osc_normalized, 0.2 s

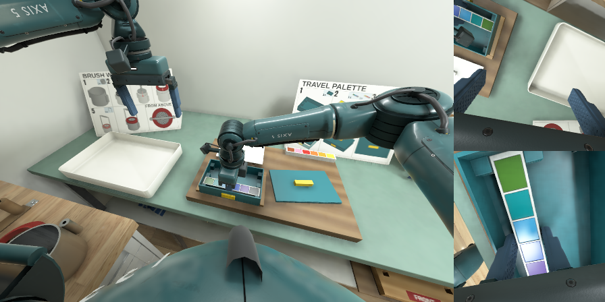R 399 15 52, 0 -1 -100, 98 -18 0, 33. L 454 220 287, 0 0 -100, 0 100 0, 110. Base. Camera 112 6 480, 73 6 -68, 8 -100 0

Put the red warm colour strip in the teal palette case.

[0.002, 0.000, 0.094, 0.000, 0.000, 0.000, 0.39, 0.000, 0.000, 0.000, 0.000, 0.000, 0.000, -1.00, 0.000, 0.000, 0.000]
